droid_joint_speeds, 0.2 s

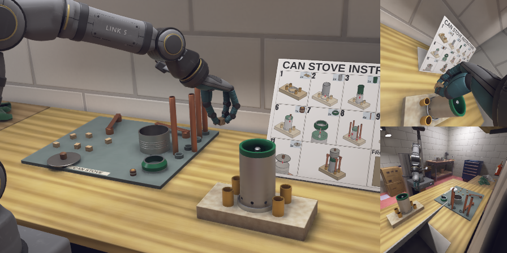R joints 11 15 -23 97 -3 28 13, 501 -272 199, 5 -5 -100, 74 -67 7, 9, tips 13 29 104, 19 49 106, 3 51 104. Torso joints 525. Base. Camera -420 -670 573, 83 43 -36, 44 -90 -5

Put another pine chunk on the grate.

[0.77, 0.25, 0.25, -0.38, 0.66, 0.08, -0.93, 1.00, 0.000, -0.007, 0.004, -0.001, 0.000, -0.004, 0.000, 0.000, 0.000, 0.000, 0.000, 0.000, 0.00]
